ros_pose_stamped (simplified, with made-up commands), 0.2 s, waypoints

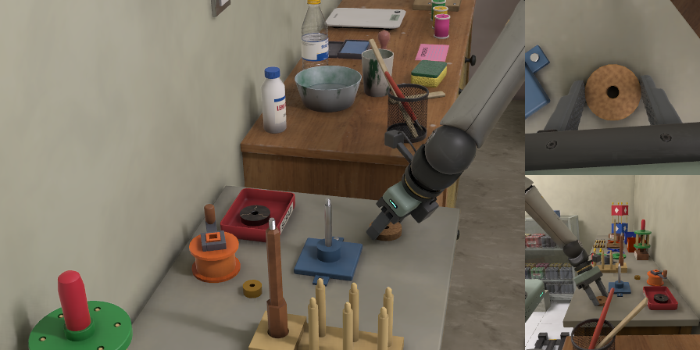R 456 -74 777, 47 -27 -84, -50 -87 0, 56. Camera 293 1104 1518, 27 -84 -47, -96 -28 -5
pose: {position: {x: 0.4561, y: -0.0742, z: 0.7771}, orientation: {x: 0.926, y: -0.249, z: 0.275, w: 0.073}}
gripper: {position: 0.0558}

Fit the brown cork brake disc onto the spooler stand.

pose: {position: {x: 0.4562, y: -0.0742, z: 0.7774}, orientation: {x: 0.926, y: -0.249, z: 0.275, w: 0.074}}
gripper: {position: 0.0506}
